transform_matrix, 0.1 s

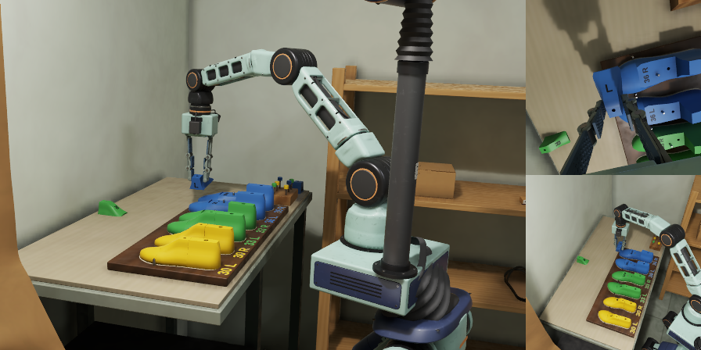R 640 -88 126, 1 2 -100, -93 -36 -1, 34. Base. Camera -472 1195 507, 55 -81 -22, -82 -57 3
matrix: 0.361 -0.933 0.007 0.640 -0.932 -0.361 0.017 -0.088 -0.014 -0.013 -1.000 0.126; gripper: 0.034
base: 0.000 0.000 0.000

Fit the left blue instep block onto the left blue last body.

matrix: 0.561 -0.827 -0.034 0.620 -0.828 -0.561 0.005 -0.084 -0.023 0.025 -0.999 0.130; gripper: 0.000
